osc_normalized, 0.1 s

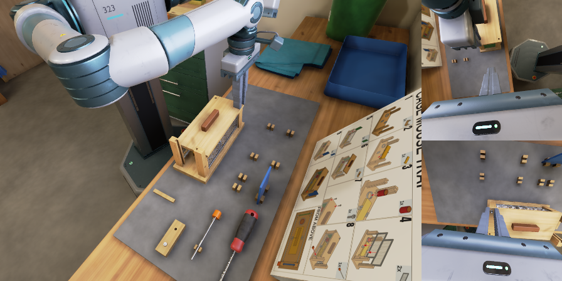R 521 115 921, 0 0 -100, 31 -95 0, 14. L 437 215 995, 12 -32 -94, -93 -36 0, 0. Base. Camera 904 -269 1362, -55 38 -75, 63 78 -7

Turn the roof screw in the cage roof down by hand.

[-0.002, 0.001, -0.001, 0.000, 0.001, 0.076, 0.78, 0.000, 0.000, 0.000, 0.000, 0.000, 0.000, 1.00, 0.000, 0.000, 0.000]
